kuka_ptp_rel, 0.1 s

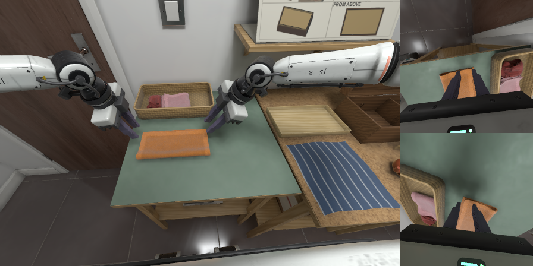R joints 102 37 -115 97 -76 45 -43, 528 -77 860, 19 42 -89, -97 -7 -24, 35. L joints 108 44 -117 101 -86 61 -35, 521 195 867, 20 -12 -97, 98 1 20, 35. Torso joints 310. Base. Head -5 50. Camera 147 -8 1274, 64 -6 -77, -9 -100 0

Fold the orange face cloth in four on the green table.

R: PTP_REL {A1 -0.36, A2 -0.23, A3 1.32, A4 -0.74, A5 0.74, A6 2.97, A7 -9.94}
L: PTP_REL {A1 0.06, A2 4.45, A3 1.00, A4 1.00, A5 2.40, A6 -0.25, A7 -4.13}
